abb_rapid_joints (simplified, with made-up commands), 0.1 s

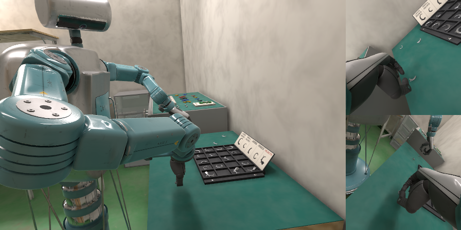R joints 60 69 -74 117 95 -49 -48, 383 -222 30, 0 0 -100, 11 99 0, 0, tips 18 38 106, 19 52 108, 6 45 66. L joints 90 58 -112 127 28 -66 91, 460 234 37, 0 0 -100, -100 -4 0, 5, tips 18 -32 107, 18 -62 108, 6 -43 74. Torso joints 259. Base. Camera 338 -770 372, 7 97 -23, 99 -9 -8
T_ROB_R: MoveAbsJ [59.7,68.9,-74.1,116.7,95.2,-48.8,-48.2], v10, fine, tool0;
T_ROB_R: g_MoveTo 0.0;
T_ROB_R: Set_thumb [17.5,38.3,106.1];
T_ROB_R: Set_index [19.1,52.0,107.6];
T_ROB_R: Set_middle [6.4,44.6,66.2];
T_ROB_L: MoveAbsJ [90.4,58.5,-111.6,126.8,27.8,-65.7,91.3], v10, fine, tool0;
T_ROB_L: g_MoveTo 5.2;
T_ROB_L: Set_thumb [17.7,-32.2,106.6];
T_ROB_L: Set_index [18.3,-61.6,107.9];
T_ROB_L: Set_middle [6.3,-43.2,74.1];
Set_torso [258.9];
Set_base [0.0,0.0,0.0];

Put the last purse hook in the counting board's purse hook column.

T_ROB_R: MoveAbsJ [59.9,68.7,-74.0,116.6,95.3,-49.0,-48.1], v20, fine, tool0;
T_ROB_R: g_MoveTo 0.6;
T_ROB_R: Set_thumb [17.6,40.9,104.7];
T_ROB_R: Set_index [19.0,50.1,106.5];
T_ROB_R: Set_middle [6.3,44.1,66.7];
T_ROB_L: MoveAbsJ [90.4,58.7,-111.7,126.9,27.6,-65.5,91.1], v10, fine, tool0;
T_ROB_L: Set_thumb [17.9,-32.3,106.7];
T_ROB_L: Set_middle [6.3,-43.5,73.4];
Set_base [0.0,0.2,0.0];
